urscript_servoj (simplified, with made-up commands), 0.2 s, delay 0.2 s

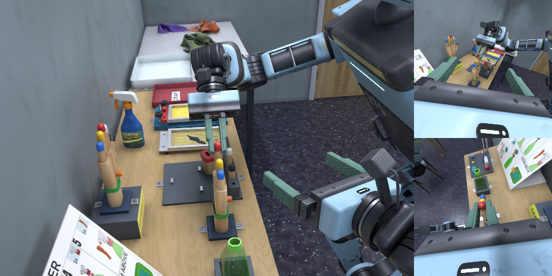R joints 101 15 -55 94 -96 73 -22, 525 88 217, 0 75 -66, 100 0 0, 15. L joints 37 40 35 125 -61 78 -40, 414 308 305, 40 -91 -8, -91 -40 -6, 110. Torso joints 291. Base. Camera 574 744 636, -4 -86 -51, -100 7 -5
right: servoj([1.7547, 0.2545, -0.9659, 1.6464, -1.6685, 1.2664, -0.3754])
right: rq_move(221)
left: servoj([0.6470, 0.6964, 0.6037, 2.1864, -1.0653, 1.3620, -0.6923])
left: rq_move(0)
set_torso([0.291])
set_base([0.000, 0.000, 0.0000])

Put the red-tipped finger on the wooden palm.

right: servoj([1.7424, 0.2574, -0.9711, 1.6477, -1.6746, 1.2574, -0.3828])
right: rq_move(232)
